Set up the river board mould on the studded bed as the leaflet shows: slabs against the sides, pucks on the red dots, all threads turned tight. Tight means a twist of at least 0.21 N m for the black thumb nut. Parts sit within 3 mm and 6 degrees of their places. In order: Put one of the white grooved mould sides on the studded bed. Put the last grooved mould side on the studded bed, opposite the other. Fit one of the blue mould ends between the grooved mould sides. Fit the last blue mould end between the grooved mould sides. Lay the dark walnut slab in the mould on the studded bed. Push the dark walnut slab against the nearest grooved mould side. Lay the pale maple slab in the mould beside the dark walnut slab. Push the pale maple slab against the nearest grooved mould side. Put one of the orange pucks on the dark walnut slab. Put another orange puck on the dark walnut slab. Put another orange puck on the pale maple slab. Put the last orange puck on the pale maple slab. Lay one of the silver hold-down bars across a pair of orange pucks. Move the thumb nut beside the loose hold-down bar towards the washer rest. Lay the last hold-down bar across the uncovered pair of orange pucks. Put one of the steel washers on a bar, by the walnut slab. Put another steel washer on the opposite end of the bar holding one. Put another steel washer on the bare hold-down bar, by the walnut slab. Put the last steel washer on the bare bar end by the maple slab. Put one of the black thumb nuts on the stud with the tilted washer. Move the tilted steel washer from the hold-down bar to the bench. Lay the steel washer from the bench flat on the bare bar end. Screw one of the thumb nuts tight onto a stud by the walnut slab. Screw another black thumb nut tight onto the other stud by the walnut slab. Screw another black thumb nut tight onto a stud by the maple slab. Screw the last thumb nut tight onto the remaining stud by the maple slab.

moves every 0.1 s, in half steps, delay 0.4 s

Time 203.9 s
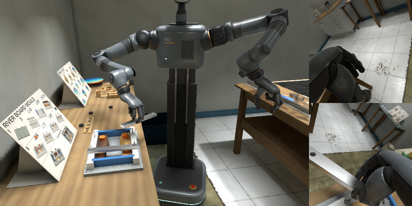C521 R474616494500600500574500432019t517526623i525562624m506562624r486543556e415559587 L618596473500600500416500555039t517481624i526425625m506426625r487460566e652508545

hold
hold
R479498497500508500500
R455498494502520499500
R439498495502530496500
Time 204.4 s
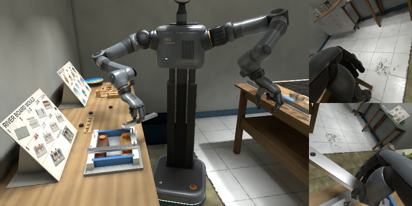C521 R475616493500600500574500433019t517526623i525562624m506562624r486543556e415559587 L619596473500600500416500554039t517481624i526425625m506426625r487460566e652508545

R432500495502536496500
R430500491501542497500
R431500490501544497500
R434500491499540496500
R438502493499536496500
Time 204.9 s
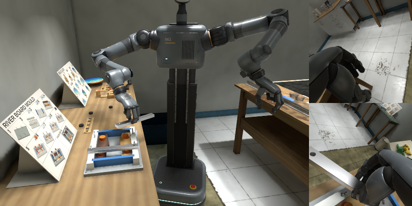C521 R465616492502600501562500421019t517526623i525562624m506562624r486543556e413557592 L619596473500600500416500554039t517481624i526425625m506426625r487460566e652508545

R442506495501530497500
R448512494502524499500
R466518496500516500500
R484522498
R497516499
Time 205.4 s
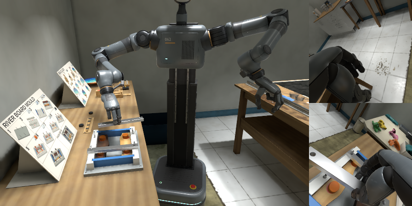C521 R446617490506600500528498404019t517526623i525562624m506562624r486543556e413556598 L619596473500600500416500554039t517481624i526425625m506426625r487460566e652508545

R500504500
hold
hold
hold
hold
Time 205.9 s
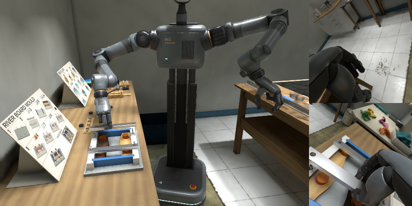C521 R440622489506600500519498402019t517526623i525562624m506562624r486543556e414558599 L619596473500600500416500554039t517481624i526425625m506426625r487460566e652508545

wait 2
R500500500
R498504501
R497506502
R497508502499502498500
R498510501
R500510500500500500500
R501510502
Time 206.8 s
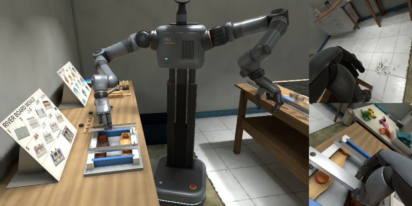C521 R439622489506600500519498402019t517526623i525562624m506562624r486543556e414559599 L619596473500600500416500554039t517481624i526425625m506426625r487460566e652508545

R501510502
R500510500
R500510500
R500510500t506539483i498478490
R501510502
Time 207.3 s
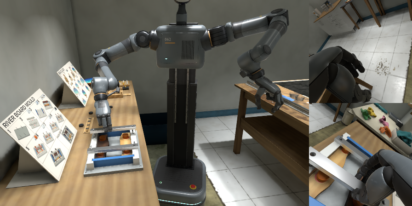C521 R439626489506600499519498402019t517526623i525562624m506562624r486543556e414560599 L619596473500600500416500554039t517481624i526425625m506426625r487460566e652508545

R501508502
R500508500
R500510500
R500510500
R500510500
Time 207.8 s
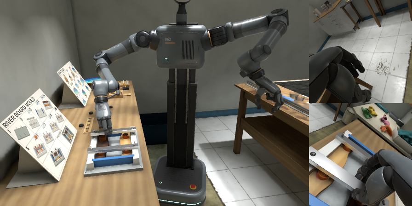C521 R439629489506600499519498402019t517526623i525562624m506562624r486543556e415562599 L619596473500600500416500554039t517481624i526425625m506426625r487460566e652508545

R500510500
R501510502
R501508502
R500498500
hold
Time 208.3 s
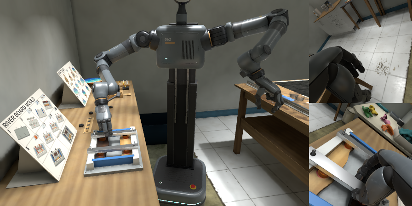C521 R439632489506600499519498402019t517526623i525562624m506562624r486543556e416564598 L619596473500600500416500554039t517481624i526425625m506426625r487460566e652508545

hold
hold
hold
hold
R501500502t504534487i498481493m500483493
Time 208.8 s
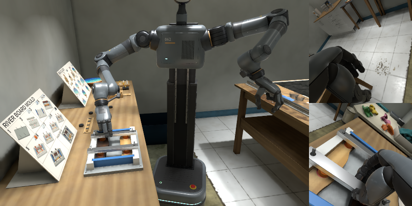C521 R439632489506600499519498402019t517526623i525562624m506562624r486543556e416564598 L619596473500600500416500554039t517481624i526425625m506426625r487460566e652508545

Rt501515496i499492497m500493497
Rt500499500i500501500m500500499
Rt500499500m500501500
Rt500499500i500501500m500501500
Rt500499500i500502500m500502500
Rt500497500i500504500m500505500r500500501
Rt500492500i501510500m500511500r500499505
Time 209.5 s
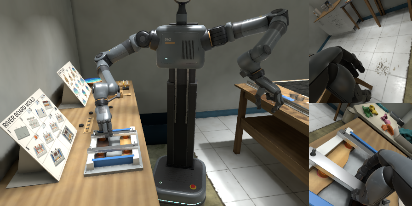C521 R439632489506600499519498402023t517524624i525564625m506563624r486543556e416564598 L619596473500600500416500554039t517481624i526425625m506426625r487460566e652508545

Rt500495500i501508500m500509500
Rt500498500r500499505
Rt500501500r500499505
Rr500499504
R500498500r500499503
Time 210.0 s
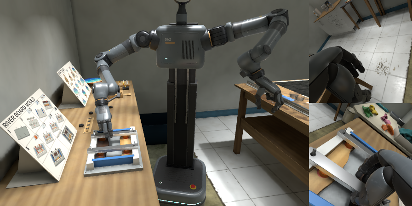C521 R439632489506600499519498402039t517518624i526573625m506573625r487542560e416564599 L619596473500600500416500554039t517481624i526425625m506426625r487460566e652508545

R500482500r500499502
R500460500
R500446500
R500440500
R500448500
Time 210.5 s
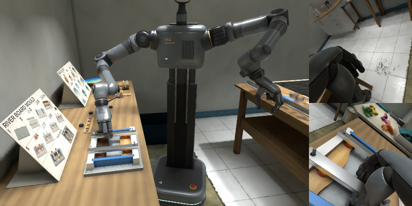C521 R439631489506600499519498402039t517519624i526574625m506575625r487540566e416563599 L619596473500600500416500554039t517481624i526425625m506426625r487460566e652508545

R500462500
R500478500
hold
hold
hold
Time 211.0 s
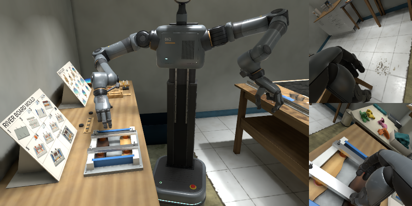C521 R439617489506600499519498402039t517519624i526574625m506575625r487540567e413556600 L619596473500600500416500554039t517481624i526425625m506426625r487460566e652508545

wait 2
Rt500498500i500504501m500497499
Rt500490501i501513502m500485490
Rt500479501i502523501m500475475
Rt500473498i502524498m500474461
Rt501479497i502516497m500486464
Rm500495481
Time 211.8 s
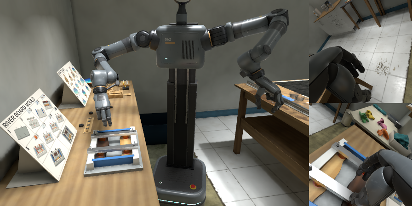C521 R439616489506600499519498402042t517515624i527580626m506569621r487540567e413555600 L619596473500600500416500554039t517481624i526425625m506426625r487460566e652508545

Rt500496499m500498493
Rm500500496
R498500501t500501500i500498500
R486500519500494500500t500507502i499493501
R469500544500486500500t500512502i499488501
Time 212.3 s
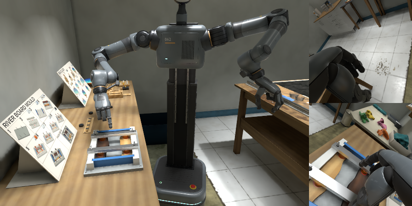C521 R440616489506600499519498402070t517487622i529605624m506543578r487540567e413555600 L619596473500600500416500554039t517481624i526425625m506426625r487460566e652508545

R451502571501476502500t500513501i499486497
R435502591501466502500i499488493
R429500600499458503500i500489487e498422552
R427500601499452503500t499503495i499489487e506464553
R429500602501448502500t500508490i499490492e509488554
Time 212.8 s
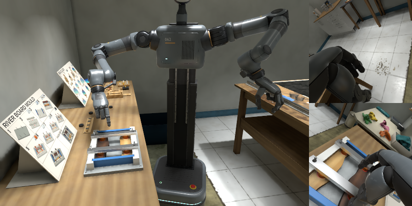C521 R433616498505600500529499404053t517498625i528591624m506544575r487540567e410546606 L619596473500600500416500554039t517481624i526425625m506426625r487460566e652508545

R428500605501446502500t500512485i499490497e511506550
R427500608499448503500t500511488i499495500e513514544
R426504609501448502500t500510493i500495500e511516536
R430520601501454502500t500509498i500495500e508522519
R440540590501462502500t500507499i500499499e504526507
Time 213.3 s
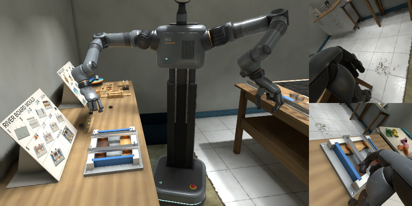C521 R414616525502600500568499427030t517512614i526572609m506544575r487540567e412535620 L619596473500600500416499554039t517481624i526425625m506426625r487460566e652508545

R460558562503474501500t501505498i500493497m500500499r500500499e502534496
R480570532503486501500t500499500i500498500m500500501r500500501e501542487
R493566512t500501501m500500501r500500501e501542483
R499552503t499502501e502530489
R501530502t500506499i499495498m500500499r500500499
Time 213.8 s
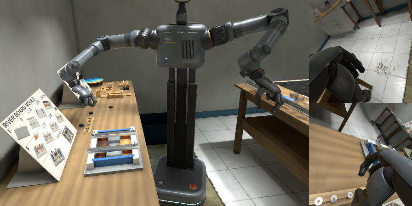C521 R397624549500600499590499457014t517525607i526566608m506544574r487540566e414542626 L619596473500600500416500554039t517481624i526425625m506426625r487460566e652507545

R500510500500500500500t500500499i500501500r500500499
R500502500t500501500m500500499
Rm500500501
Rm500500501
hold
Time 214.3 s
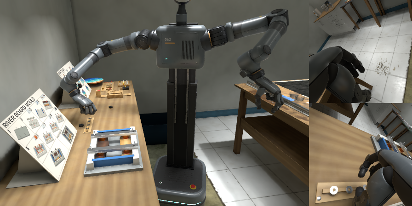C521 R396635551500600500591500459009t517528607i525562608m506544575r487540566e414549624 L619596473500600500416500554039t517481624i526425625m506426625r487460566e652508545

Rt500499500
R498498501
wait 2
R500518500
R499536498
R501542497
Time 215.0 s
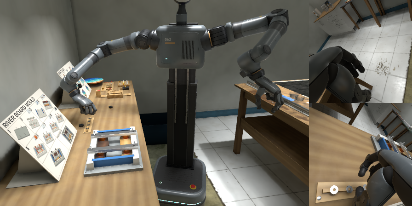C521 R396635551500600500591500459011t517527607i526565609m506544575r487540566e414549623 L619596473500600500416500554039t517481624i526425625m506426625r487460566e652508545

R501542497
R502536499
R500526500
R500512500
R500504500
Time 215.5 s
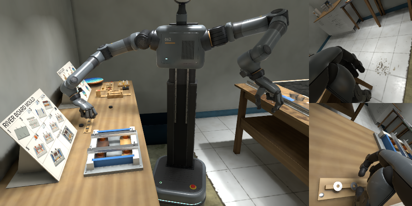C521 R396644550501600500591500459011t517527607i526565609m506544575r487540566e416556621 L619596473500600500416500554039t517481624i526425625m506426625r487460566e652508545

hold
hold
Rt500503500i500497500
Rt500505500i499495500
hold
Ri499495500
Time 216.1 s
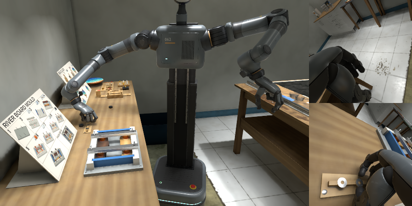C521 R396647550500600500591500459011t517527607i526565609m506544575r487540566e416558620 L619596473500600500416500554039t517481624i526425625m506426625r487460566e652508545

Rt500497500i500499500
Rt501499499i500498499m500500499
R500496500t501502498i500498498m500500497r500500497
R498474501
R500448500t500503499i500497499m500500497r500500497
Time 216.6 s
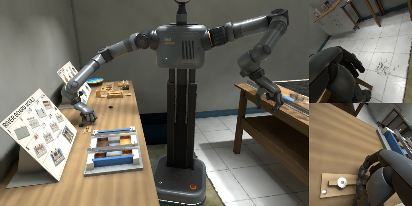C521 R396647550500600500591500459004t517531608i525560609m506544575r487540566e416558620 L619596473500600500416500554039t517481624i526425625m506426625r487460566e652508545

R502420496m500500497r500500497e489440519
R506404487500502500500i500497500m500500497r500500497
R516412456500516500500t501503500m500500497r500500497
R529432424500530500500t501504499i500497499m500500497r500501498
R536460402501540497500m500500497r500501498
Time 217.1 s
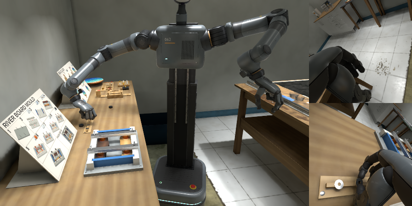C521 R396639550500600500591500459003t518531607i525558608m506544572r487540563e415550623 L619596473500600500416500554039t517481624i526425625m506426625r487460566e652508545

R541484391499546498500t501505498i500497499m500500497e491498468
R543496388500550500500r500501499e490500459
R543498388500552500500e491504458
R544500389497552499500
R544500389496550501500
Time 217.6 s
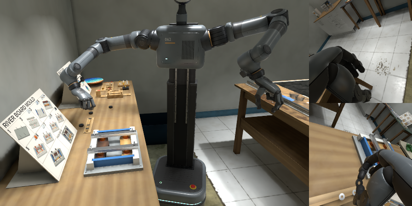C521 R403621532500600501578500438003t517531607i525557608m506544567r487541559e412543619 L619596473500600500416500554039t517481624i526425625m506426625r487460566e652508545

R542500396497544502500
R540504404498538501500
R534512418497528499500
R527520436497520502500
R515528464
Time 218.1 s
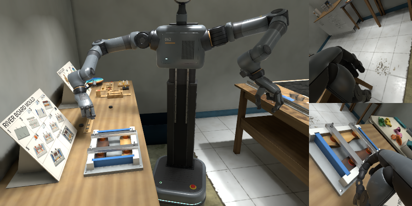C521 R414621502500600501541501409003t517531608i525557608m506544565r487542558e411548606 L619596473500600500416500554039t517481624i526425625m506426625r487460566e652508545

R506532487498504501500
R501522497
hold
hold
hold
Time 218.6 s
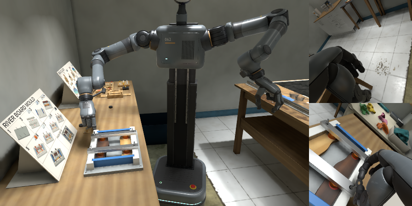C521 R421626486500600500523500403003t517531608i525557608m506544565r487542558e414559596 L619596473500600500416500554039t517481624i526425625m506426625r487460566e652508545

hold
R498502501
R497504502
R499508503
R501510502
R500510500
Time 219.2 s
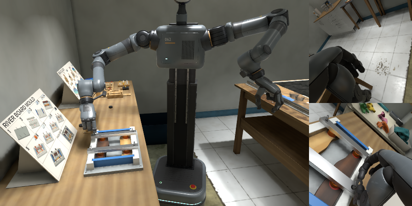C521 R421628486500600500522500403003t517531608i525557608m506544565r487542558e414559596 L619596473500600500416500554039t517481624i526425625m506426625r487460566e652508545

R500510500
R502512499
R500512500t500503499i500497499m500501500
R500510500i500498500
R500512500t500501500i500500501m500500501
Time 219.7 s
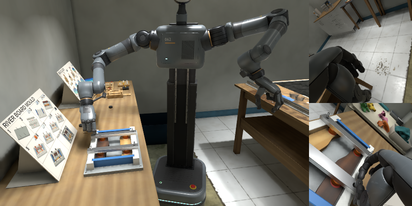C521 R421630486500600500522500403000t518533607i525556608m506544565r487542558e415561596 L619596473500600500416500554039t517481624i526425625m506426625r487460566e652508545

R500514500i500500501m500500502r500500501
R502512499t500501500i500499500r500500502
R500500500t500502500m500500502
hold
Rr500499501
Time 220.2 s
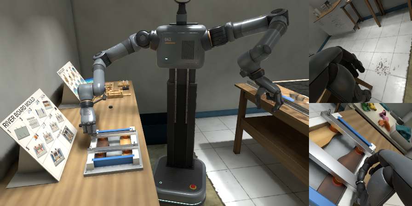C521 R421634486500600500522500402000t517535606i525554608m506544566r487542558e415562595 L619596473500600500416500554039t517481624i526425625m506426625r487460566e652508545

hold
hold
hold
hold
Rt500501500
Rt500499500i500501500
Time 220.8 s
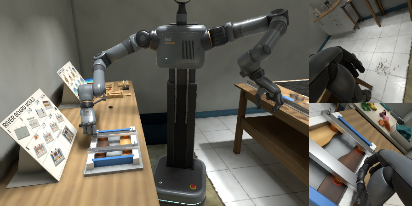C521 R421634486500600500522500402000t517535607i525554608m506544568r487541561e415562595 L619596473500600500416500554039t517481624i526425625m506426625r487460566e652508545

hold
Rt500498500i500502500
Rt500497500i500503500
Rt500496500i500504500
Rt500492501i501509501m500500503r500500502
Rt500491501i501509501m500499505r500499504
Ri501507501m500499505r500499504
Rt500497501r500500503
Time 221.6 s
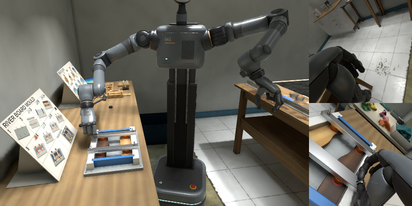C521 R421634486500600500522500403003t517532606i525557608m506544568r487541561e415562595 L619596473500600500416500554039t517481624i526425625m506426625r487460566e652508545

R500482500t500503500i500501500m500500502r500500502
R500454500i500499500
R492432520500496500500t500503500r500500501
R481422551500488500500
R470438585500476500500
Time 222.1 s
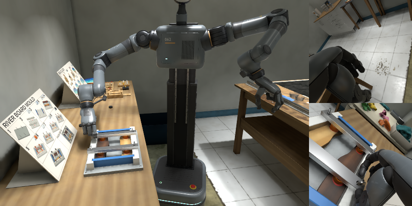C521 R421632486500600500522500403014t517524608i526566609m506543574r487540566e415562595 L619596473500600500416500554039t517481624i526425625m506426625r487460566e652508545

R460466610502466499500
R455488621502458499500
R456498622502452499500e506454560
R456500622502450499500
R456500625502448499500
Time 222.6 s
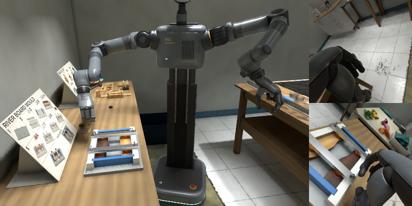C521 R415617503499600500538500407011t517527608i526565609m506543574r487540567e410542609 L619596473500600500416500554039t517481624i526425625m506426625r487460566e652508545

R457500627502450499500
R457502627502452499500
R458516619502456499500
R462536606502462499500e509514521
R471556576504474499500
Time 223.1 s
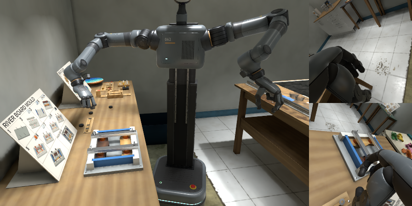C521 R403616536499600499575500434011t517527608i526565609m506543574r487540567e413535625 L619596473500600500416500554039t517481624i526425625m506426625r487460566e652508545

R486570540503488501500
R495566515
R499552503502498499500
R500532500
R500514500
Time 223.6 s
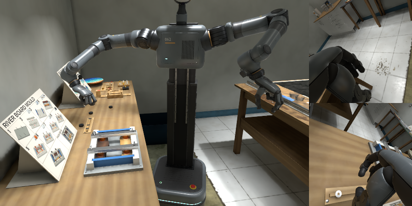C521 R395627559500600499591500458011t517527608i526565609m506543574r487540567e416541631 L619596473500600500416500554039t517481624i526425625m506426625r487460566e652508545

hold
hold
R501502502
R501516502
R501532502
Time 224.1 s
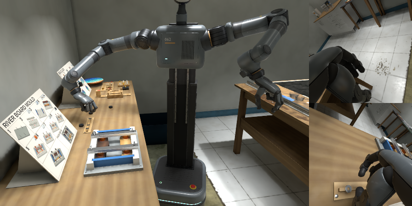C521 R394635559501600500591500459011t517527608i526565609m506543574r487540567e416547629 L619596473500600500416500554039t517481624i526425625m506426625r487460566e652508545

R500540500
R500540500e502520489
R500534500499500503500
R501526502
R501514502
hold
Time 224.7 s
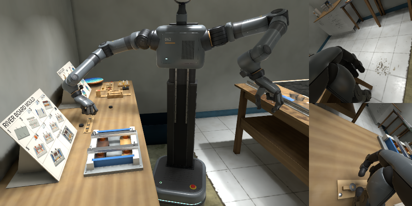C521 R395642560501600500591499459011t517527608i526565609m506543574r487540567e416552627 L619596473500600500416500554039t517481624i526425625m506426625r487460566e652508545

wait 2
Rt500503500i499495500
hold
Rt500503500i499495500
Rt500503500i499495500
Ri499495500
